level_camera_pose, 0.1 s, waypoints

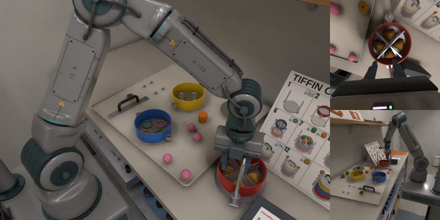R 160 561 417, 1 100 -6, 94 -3 -34, 44. Base. Camera 668, -3 64 77, 100 5 0
R540640354501600494594497466044 B500500500

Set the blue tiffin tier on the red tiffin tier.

R528639363501600495599498484026
